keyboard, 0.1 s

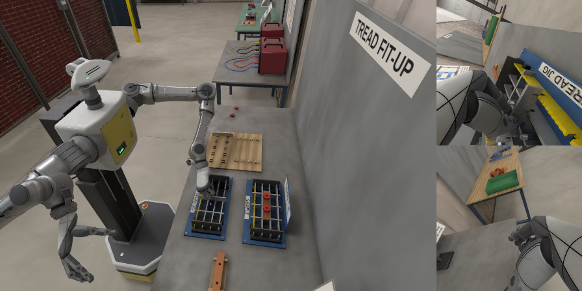R -349 644 283, 78 62 -10, -35 29 -89, 104, tips 9 -10 133, 25 112 135, 7 113 135, -11 113 131. L -55 905 664, 49 85 -17, 21 7 97, 0, tips 17 -44 134, 18 -58 136, 7 -48 68, -11 -47 60. Base. Camera 959, -2 66 75, 100 3 0

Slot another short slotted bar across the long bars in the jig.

L> f3
